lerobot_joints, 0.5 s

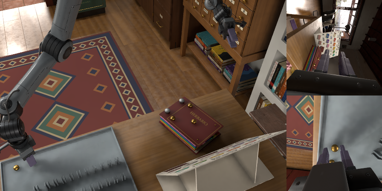R joints -13 16 81 61 -46 -68 -118, 41 -676 35, -1 0 -100, 99 -16 -1, 34. L joints 12 62 -73 89 33 33 -42, 430 260 225, 68 -73 -8, -2 -13 99, 29. Torso joints 685. Base. Camera 801 -876 1081, -43 53 -73, 79 62 -2
{"right_j1.pos": -13.4, "right_j2.pos": 15.8, "right_j3.pos": 80.7, "right_j4.pos": 60.6, "right_j5.pos": -45.6, "right_j6.pos": -68.1, "right_j7.pos": -117.9, "right_grip.pos": 36, "left_j1.pos": 11.5, "left_j2.pos": 61.8, "left_j3.pos": -72.6, "left_j4.pos": 89.2, "left_j5.pos": 33.5, "left_j6.pos": 33.3, "left_j7.pos": -42.4, "left_grip.pos": 30, "t1.pos": 684.7, "forward.pos": 0.0, "left.pos": 0.0, "turn_left.pos": 0.0}

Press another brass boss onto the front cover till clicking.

{"right_j1.pos": -13.9, "right_j2.pos": 16.8, "right_j3.pos": 78.5, "right_j4.pos": 57.5, "right_j5.pos": -43.1, "right_j6.pos": -65.1, "right_j7.pos": -118.8, "right_grip.pos": 0, "left_j1.pos": 11.5, "left_j2.pos": 61.8, "left_j3.pos": -72.6, "left_j4.pos": 89.2, "left_j5.pos": 33.5, "left_j6.pos": 33.3, "left_j7.pos": -42.4, "left_grip.pos": 30, "t1.pos": 684.8, "forward.pos": 0.0, "left.pos": 0.1, "turn_left.pos": 0.0}
